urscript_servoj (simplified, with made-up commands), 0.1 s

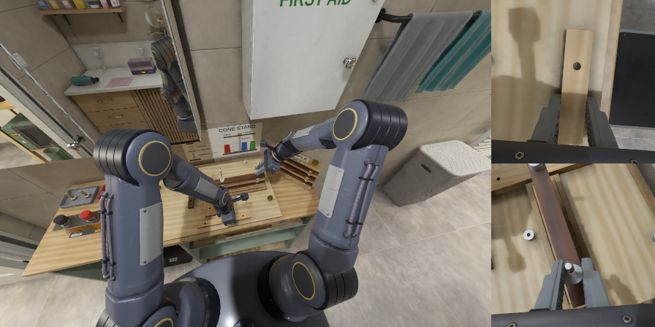R joints -2 34 -16 101 34 46 68, 499 -168 138, 14 55 -82, 97 -25 0, 18. L joints -35 52 -7 118 -4 14 124, 344 -23 28, 0 -21 -98, -100 0 0, 25. Torso joints 513. Base. Camera 49 -17 743, 63 -13 -76, -20 -98 0
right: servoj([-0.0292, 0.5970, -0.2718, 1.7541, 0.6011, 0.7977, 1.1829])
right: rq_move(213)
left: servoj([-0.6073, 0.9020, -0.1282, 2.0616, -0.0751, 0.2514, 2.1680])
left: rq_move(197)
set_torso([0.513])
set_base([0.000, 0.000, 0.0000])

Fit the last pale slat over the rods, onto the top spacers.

right: servoj([-0.0068, 0.6260, -0.2594, 1.7570, 0.6188, 0.7735, 1.1503])
right: rq_move(181)
left: servoj([-0.6093, 0.9036, -0.1297, 2.0608, -0.0749, 0.2519, 2.1696])
left: rq_move(216)
